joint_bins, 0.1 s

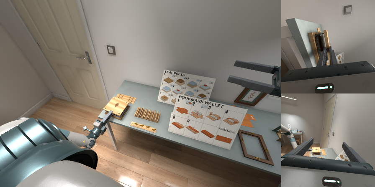R joints 47 16 -7 96 -83 83 -38, 659 -60 574, 11 99 -10, 99 -11 0, 128. L joints -5 58 -59 82 -88 -67 65, 469 547 70, 99 14 -1, 1 0 100, 11. Torso joints 903. Base. Camera 124 46 832, 60 39 -70, 54 -84 0

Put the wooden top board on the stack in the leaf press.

128 128 128 128 128 128 128 255 129 126 128 125 127 128 129 0 128 128 128 128
